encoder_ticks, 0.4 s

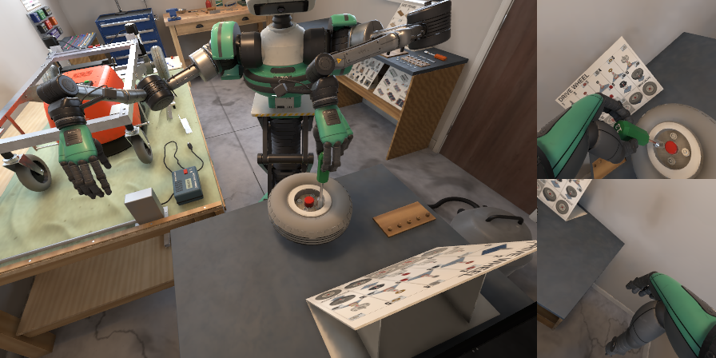R joints 64 51 -22 66 71 -87 -29, 584 -436 281, 0 0 -100, 89 46 0, 95, tips 15 -8 124, 21 102 126, 4 102 125, -12 103 122, -27 100 104. L joints 120 40 -110 110 72 -79 90, 514 121 271, 0 -1 -100, -95 -32 0, 23, tips 15 -28 124, 23 -65 125, 7 -67 125, -10 -43 56, -22 -42 51. Torso joints 319. Base. Camera 1016 50 690, -72 -11 -69, -8 99 -7
2777,2631,1797,2802,2855,1055,1716,95,15,-8,124,21,102,126,4,102,125,-12,103,122,-27,100,104,3416,2501,801,3295,2864,1145,3073,23,15,-28,124,23,-65,125,7,-67,125,-10,-43,56,-22,-42,51,319,0,0,2048

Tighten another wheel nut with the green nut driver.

2777,2630,1797,2801,2855,1055,1716,95,15,-9,124,21,102,125,4,102,125,-12,103,122,-28,102,104,3423,2450,793,3259,2887,1075,3190,8,15,-43,120,23,-59,123,6,-58,122,-10,-43,56,-21,-42,51,319,0,0,2048
